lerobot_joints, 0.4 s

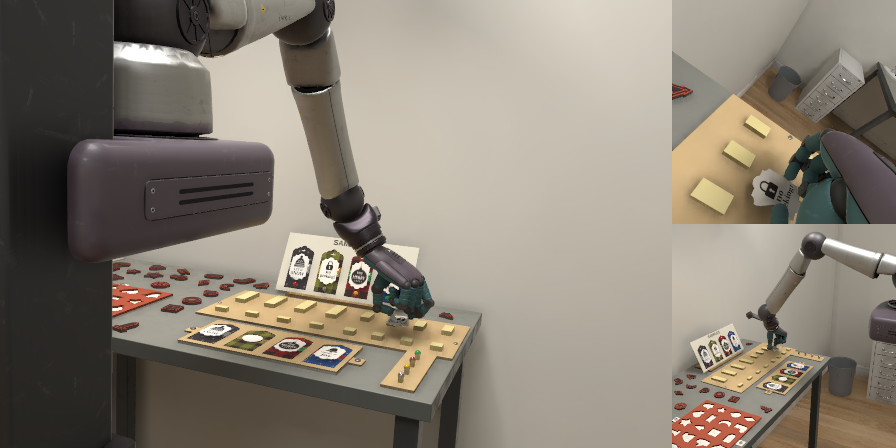R joints -2 77 -2 67 128 -46 -47, 634 -106 28, 5 0 -100, 1 -100 0, 14, tips 17 26 106, 18 66 108, 6 43 69, -10 41 62, -21 40 55. Torso joints 832. Base. Camera -393 -373 348, 92 36 -15, 37 -93 6
{"j1.pos": -2.0, "j2.pos": 77.1, "j3.pos": -2.3, "j4.pos": 67.5, "j5.pos": 128.0, "j6.pos": -46.4, "j7.pos": -47.5, "grip.pos": 15, "thumb_x.pos": 17.0, "thumb_y.pos": 25.9, "thumb_z.pos": 106.4, "index_x.pos": 17.7, "index_y.pos": 66.3, "index_z.pos": 107.5, "middle_x.pos": 6.1, "middle_y.pos": 43.4, "middle_z.pos": 69.0, "ring_x.pos": -10.1, "ring_y.pos": 40.8, "ring_z.pos": 61.5, "little_x.pos": -21.4, "little_y.pos": 40.0, "little_z.pos": 55.4, "t1.pos": 831.9, "forward.pos": 0.0, "left.pos": 0.0, "turn_left.pos": 0.0}

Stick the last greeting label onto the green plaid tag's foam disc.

{"j1.pos": -15.6, "j2.pos": 70.9, "j3.pos": -4.5, "j4.pos": 85.8, "j5.pos": 125.0, "j6.pos": -41.5, "j7.pos": -26.7, "grip.pos": 16, "thumb_x.pos": 17.0, "thumb_y.pos": 24.9, "thumb_z.pos": 106.4, "index_x.pos": 17.8, "index_y.pos": 66.0, "index_z.pos": 107.5, "middle_x.pos": 6.1, "middle_y.pos": 43.6, "middle_z.pos": 72.0, "ring_x.pos": -10.1, "ring_y.pos": 40.8, "ring_z.pos": 63.5, "little_x.pos": -20.6, "little_y.pos": 39.0, "little_z.pos": 58.0, "t1.pos": 832.4, "forward.pos": 0.0, "left.pos": 0.1, "turn_left.pos": 0.0}
